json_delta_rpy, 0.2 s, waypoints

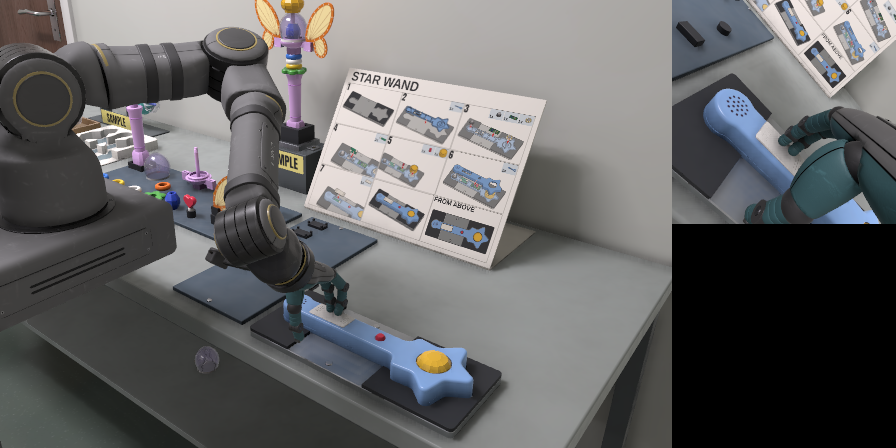R 229 -305 44, 6 -1 -100, 100 -1 6, 60, tips 13 7 105, 20 80 106, 5 79 104. Base. Camera -319 -774 527, 71 56 -43, 62 -78 0

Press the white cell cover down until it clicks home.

{"arm": {"position": {"x": 0.2, "y": -1.2, "z": -1.0}, "rotation": {"roll": 0.1, "pitch": 1.6, "yaw": 0.0}, "grip": 0.82, "thumb": {"thumb_x": -0.4, "thumb_y": -7.5, "thumb_z": -0.8}, "index": {"index_x": 0.1, "index_y": -1.7, "index_z": -0.7}, "middle": {"middle_x": 0.0, "middle_y": -0.1, "middle_z": 1.3}}, "base": {"forward": 0.0, "left": -0.1, "turn_left": 0.0}}
